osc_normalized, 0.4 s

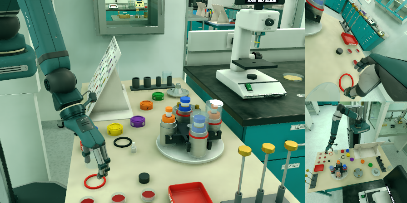R 211 -560 53, 0 0 -100, 24 -97 0, 64, tips 15 8 125, 21 86 125, 4 86 125. Base. Camera 66 -1152 485, 43 81 -39, 88 -47 0

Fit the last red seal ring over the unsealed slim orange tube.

[-0.007, 0.000, -0.013, 0.005, 0.003, 0.000, -0.33, 0.000, 0.000, 0.000, 0.000, 0.000, 0.000, 0.000, 0.000, 0.000, 0.000, 0.000, 0.000]
